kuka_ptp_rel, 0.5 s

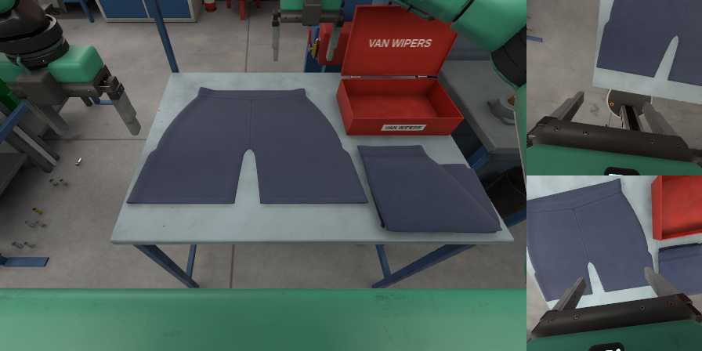R joints 99 22 -83 77 -84 102 -123, 664 -87 277, 0 0 -100, 0 -100 0, 110. L joints 113 63 -89 127 111 -100 67, 421 273 289, 0 0 -100, 0 -100 0, 110. Torso joints 610. Base. Head 0 55. Camera 128 1 570, 57 0 -82, 0 -100 0

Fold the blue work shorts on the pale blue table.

R: PTP_REL {A1 -1.07, A2 2.53, A3 0.06, A4 8.14, A5 0.52, A6 -0.86, A7 5.53}
R: GRIP(59.7)
L: PTP_REL {A1 4.28, A2 -2.51, A3 -8.91, A4 -4.59, A5 -1.57, A6 4.36, A7 -4.02}
L: GRIP(61.8)
